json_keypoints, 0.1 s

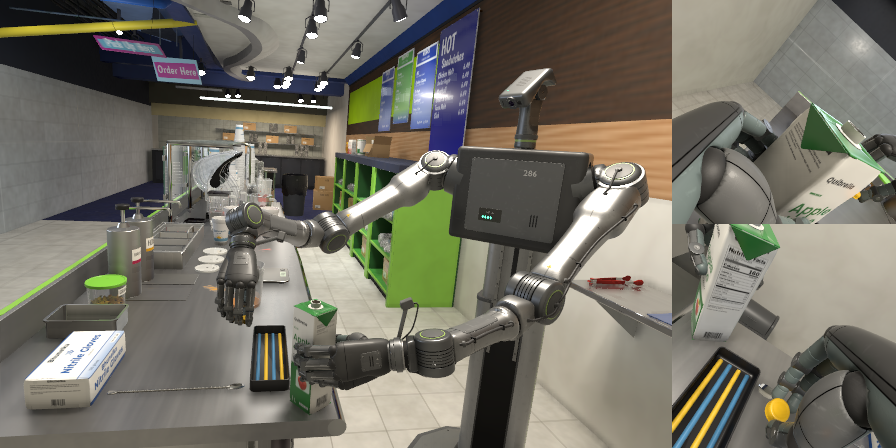R 792 -423 136, -1 0 -100, 73 68 0, 18, tips 17 38 148, 25 75 150, 4 72 149, -15 68 145, -33 70 130. L 794 -209 138, -15 -96 -24, -99 16 0, 61, tips 18 -17 148, 25 -95 149, 5 -96 149, -14 -96 145, -33 -106 130. Camera 1430 272 559, -80 -56 -19, -58 81 6
{"right": {"points": [792.5, -423.2, 256.5, 778.0, -436.2, 136.6, 805.9, -410.3, 136.4], "thumb": [16.9, 37.6, 147.5], "index": [25.2, 75.4, 149.8], "middle": [4.2, 71.5, 149.0], "ring": [-15.2, 68.0, 145.0], "little": [-33.1, 69.9, 130.0]}, "left": {"points": [812.0, -93.7, 167.6, 753.7, -202.2, 138.2, 833.8, -214.9, 138.3], "thumb": [17.7, -16.7, 147.8], "index": [24.9, -95.2, 148.9], "middle": [4.7, -96.0, 148.9], "ring": [-14.4, -96.0, 144.8], "little": [-33.1, -105.5, 130.2]}}

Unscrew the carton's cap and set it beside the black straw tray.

{"right": {"points": [792.0, -460.5, 209.1, 782.1, -467.0, 89.1, 802.1, -454.8, 89.1], "thumb": [19.5, 55.7, 141.9], "index": [24.3, 61.3, 145.5], "middle": [4.9, 67.6, 147.5], "ring": [-15.2, 67.7, 144.2], "little": [-32.7, 70.6, 130.0]}, "left": {"points": [812.3, -93.3, 167.5, 761.0, -203.0, 138.2, 826.9, -213.5, 138.2], "thumb": [19.4, -50.7, 139.9], "index": [24.0, -76.8, 146.8], "middle": [4.7, -85.4, 147.0], "ring": [-14.7, -91.9, 143.7], "little": [-32.7, -106.5, 129.7]}}
